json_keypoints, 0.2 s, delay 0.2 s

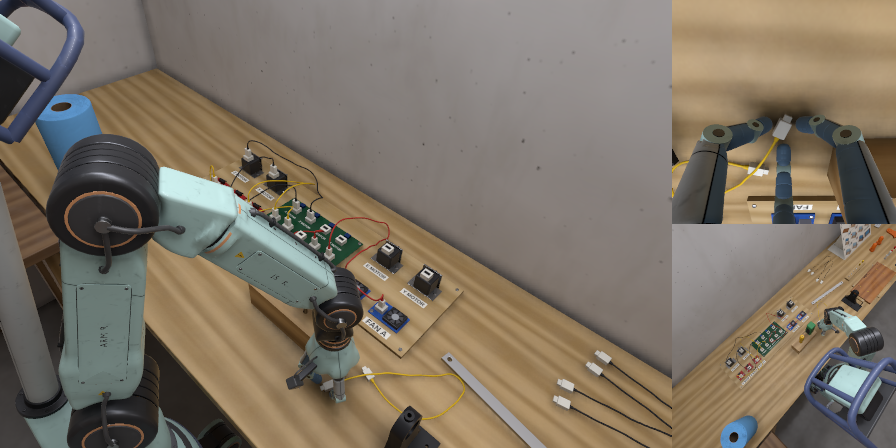R 264 -165 876, 0 0 -100, 51 86 0, 32, tips 0 -24 146, 21 12 147, -21 12 146. Base. Camera -55 -434 1679, 55 48 -69, 68 -73 4
{"arm": {"points": [264.7, -164.6, 995.9, 251.0, -187.3, 876.0, 277.6, -142.2, 875.8], "thumb": [0.0, -24.1, 146.3], "index": [20.9, 12.2, 146.6], "middle": [-21.1, 11.8, 146.4]}, "base": [0.0, 0.0, 0.000]}

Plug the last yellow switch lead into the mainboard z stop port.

{"arm": {"points": [276.1, -171.1, 1015.1, 254.1, -179.5, 896.0, 278.5, -151.9, 895.2], "thumb": [0.0, -16.1, 144.1], "index": [11.5, 6.6, 143.2], "middle": [-11.5, 6.8, 143.0]}}
